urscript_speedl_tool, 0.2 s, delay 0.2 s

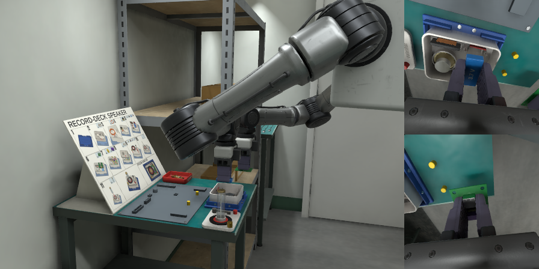R 153 333 1190, 0 100 0, 28 0 96, 15. L 75 334 1063, 0 100 0, 23 0 97, 21. Base. Camera 410, 0 18 98, 100 -1 0

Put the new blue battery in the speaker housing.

speedl(in_tool([0.000, 0.000, 0.000, 0.00, 0.00, 0.00]), a=5) # right
rq_move(227) # right
speedl(in_tool([-0.005, 0.002, 0.057, -0.01, -0.03, 0.03]), a=5) # left
rq_move(209) # left
set_base([0.000, 0.000, 0.00])
